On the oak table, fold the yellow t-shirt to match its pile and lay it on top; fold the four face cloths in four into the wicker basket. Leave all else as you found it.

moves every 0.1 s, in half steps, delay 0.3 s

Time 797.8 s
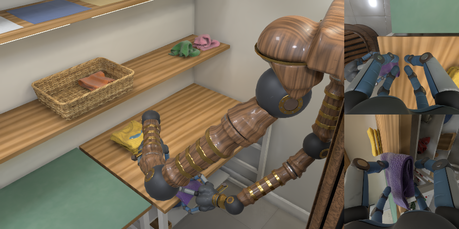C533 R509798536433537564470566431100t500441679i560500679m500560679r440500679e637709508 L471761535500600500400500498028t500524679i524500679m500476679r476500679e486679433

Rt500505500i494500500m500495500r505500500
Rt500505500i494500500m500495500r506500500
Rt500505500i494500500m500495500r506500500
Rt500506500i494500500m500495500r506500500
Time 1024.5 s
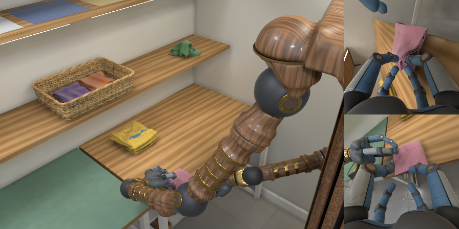C533 R521777526424555536555583490059t500460679i540500679m500539678r460500679e673706505 L486785542556550567541554426026t500523678i523500678m500477678r477500678e507695430

R512488512470512504500 L474486474496504506500t500499500i497501499m499503499r502500499
R514488512470514504500 L474480478496508510500t500500501i498501500m499501500r501500500e476486486
R514488514470514502500 L474474484496510514500t500500501i500501501m499500501r499500501e474484482
R510488514470514502500 L476470488494512516500t500501501i501501501m499498501r498499501
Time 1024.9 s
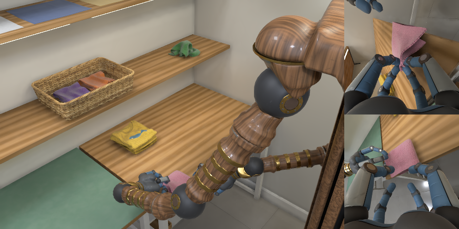C533 R524775528425560528550580466059t500460679i540500679m500539678r460500679e677705506 L479784536555551566540554426014t500517675i516499675m501484674r485500674e506694428

R508490514470514500500 L480466494494514518500i501501501m499498502r498499502
R508490516470516500500 L482464498494514520500i502501501m500497502r498499502
R508490516470516498500 L486466498494514518500t500501500r498500501
R508490518468514496500 L488466500494514518500t500501501i502500501m500498501r498500501
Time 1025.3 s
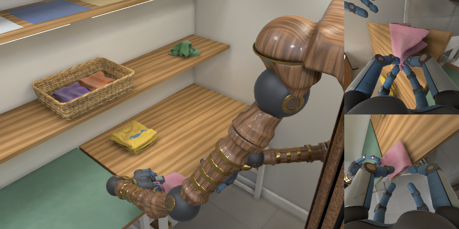C533 R526773531427564522544570443059t500460679i540500679m500539678r460500679e679704508 L473779532555559559527554421017t500519677i517499676m500482676r483500676e501692423

R506490516468514496500 L490468502494514518500
R506490516470514494500 L490470502496514518500i502500501r498500501
R506492516470514492500 L492472500496512518500
R504492516472514492500 L494474502496512518500
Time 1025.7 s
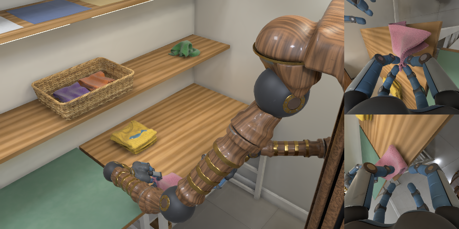C533 R528771534430570514537553424059t500460679i540500679m500539678r460500679e679704509 L470772532551569551511553416022t500520678i519500677m500479678r481500677e497689420

R504492516472514492500 L496476502496514518500m500499500e476482496
R504492516472512492500 L498478504494514518500
R502492514474512492500 L498478504496512518500
R502492514476512492500 L500480504496512516500
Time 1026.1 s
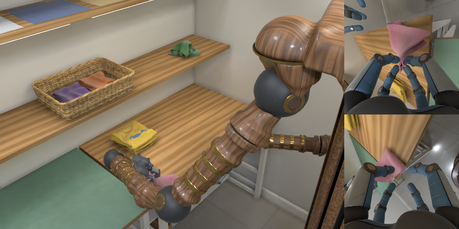C533 R528770538435576505530532410059t500460679i540500679m500539678r460500679e676705510 L467766532545578544495551414022t500521678i520500678m500479678r479500678e494686418

R502494514476510492500 L502484502496512516500
R504496512478510492500 L502486502496512516500
R502494512480510494500 L502486504498510514500
R502494512482508494500 L502486502498508512500
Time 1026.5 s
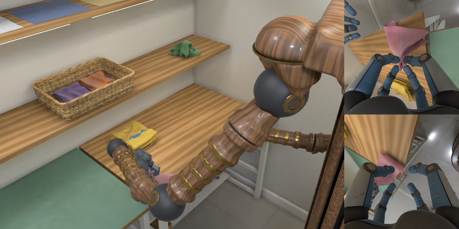C533 R529768540440580495523512403059t500460679i540500679m500539678r460500679e670706510 L466763532539585537480546414023t500521678i520500678m500478678r479500678e490683417

R504496510484508492500 L502488502496508512500
R502498508486506494500 L502490502498508510500
R502498506492504496500 L502492502500504506500
hold
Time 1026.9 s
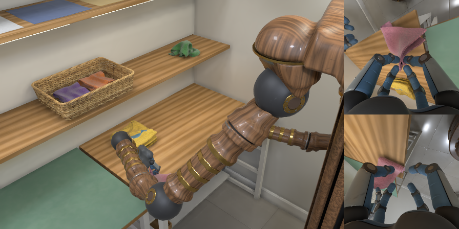C533 R529768543443581487516496401059t500460679i540500679m500539678r460500679e665707510 L466761533532589532469542414023t500521678i520500678m500478678r479500678e488681417

R502498498500500500500
hold
hold
hold
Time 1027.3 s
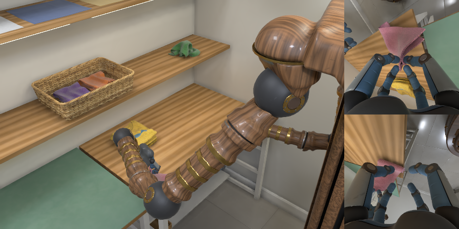C533 R529768544445582484513490401059t500460679i540500679m500539678r460500679e662708511 L466760533529590531465540415023t500521678i520500678m500478678r479500678e487680417

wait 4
Lt500499500i498500500m500501500r501500500
Lt500490495i486500493m500514493r513500493
Lt500480488i472500482m500528483r528500482
Lt500472481i462500470m500538471r538500471
Li464501472
Lt500476483m499533474
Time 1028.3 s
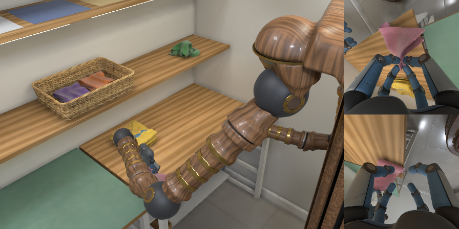C533 R529768543445582484513490401059t500460679i540500679m500539678r460500679e663708511 L466760533529590531466540415014t500516677i516499676m500483676r484500676e487680417

Lr533500474
Li467503474
hold
L508500502500498498500
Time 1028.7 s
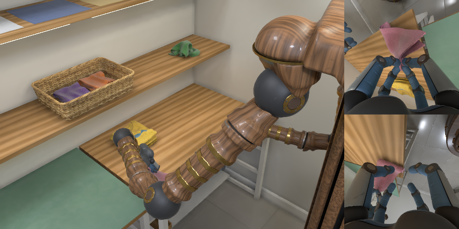C533 R529768543445582484513490401059t500460679i540500679m500539678r460500679e663708511 L466760533529590531466540415009t500514675i513497674m501486674r486500674e487680417

L512500506500496496500
L516502508502494494500
L518502508502494494500
L520502508504494492500
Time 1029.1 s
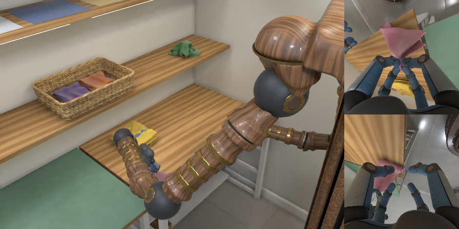C533 R529768543445582484513490401059t500460679i540500679m500539678r460500679e663708511 L466760533530590531467541415009t500514675i513497674m501486674r486500674e487681417

L522502510504492492500
L522502512502490490500
L524502514502490490500e508506508
L526504514504492488500e510508506
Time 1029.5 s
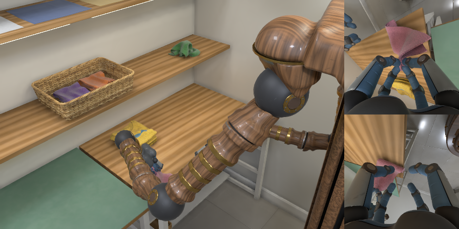C533 R529768544445582484513490401059t500460679i540500679m500539678r460500679e663708511 L470761536534588535473544414009t500514675i513497674m501486674r486500674e489683417

L528506514504490488500e516512506
L528506516504490488500
L530504516504490488500
L530506518504488486500
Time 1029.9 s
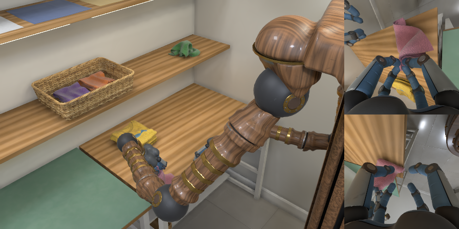C533 R529768544445582484513490401059t500460679i540500679m500539678r460500679e662708511 L475762539538584539484548414008t500514675i513497674m501486674r486500674e492685418

L530508518504488486500
L530508518504488484500
L528510518504488484500
L526510516504488486500m499533475
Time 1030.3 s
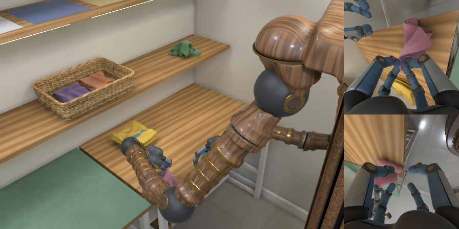C533 R529768544445582484513490401059t500460679i540500679m500539678r460500679e662708511 L481763543543579545496551414008t500514675i513497674m501486674r486500674e497689420

R502498500 L526512512504488486500
L522514510504488484500
L518516508504488484500
L514518506504490486500
